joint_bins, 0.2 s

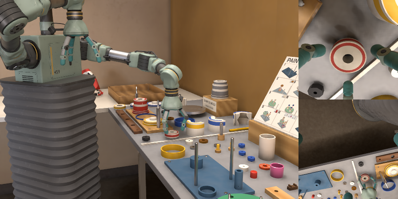R joints 118 41 -78 122 -102 130 130, 342 -172 370, 0 0 -100, 0 100 0, 142, tips 0 -82 147, 71 41 147, -71 41 147. L joints 79 18 -89 65 -130 101 41, 606 121 45, 0 0 -100, 91 42 0, 77, tips 0 47 146, 41 -23 146, -40 -24 146. Torso joints 379. Base. Camera 1159 -1138 473, -46 86 -21, 89 46 -2

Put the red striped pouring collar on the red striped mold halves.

128 128 128 128 128 128 128 255 128 128 128 128 128 128 128 128 128 125 127 128 125 127 124 128 139 128 128 128 128 128 128 128 128 128 128 128 128 128
